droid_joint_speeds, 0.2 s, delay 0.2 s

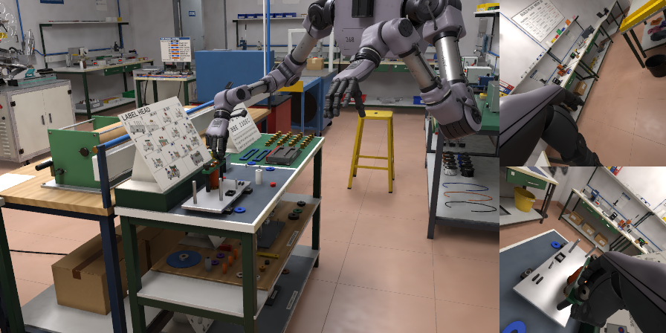R joints -17 46 104 64 -49 -35, 388 -420 937, 3 0 -100, 81 59 2, 33, tips 15 23 124, 23 71 125, 5 71 125, -11 40 66, -27 37 59. L joints 14 27 138 -160 104 -171, 438 230 1195, 13 16 -98, -99 11 -12, 96, tips 15 12 123, 26 -105 124, 5 -106 125, -16 -106 122, -40 -102 103. Torso joints 627. Base. Camera 1345 1000 1424, -58 -76 -30, -79 62 -2

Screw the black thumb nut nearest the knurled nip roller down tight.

[0.95, -0.46, -0.83, -0.23, -1.82, -1.83, 0.73, -0.002, 0.019, 0.000, 0.001, -0.013, 0.000, 0.000, -0.020, 0.000, 0.000, 0.000, 0.000, 0.000, 0.000, 0.000, 0.00, -0.01, 0.00, -0.01, 0.00, -0.01, 0.00, 0.000, 0.000, 0.000, 0.000, 0.000, 0.000, 0.000, 0.000, 0.000, 0.000, 0.000, 0.000, 0.000, 0.000, 0.000, 0.000, 0.000, 0.000, 0.00]
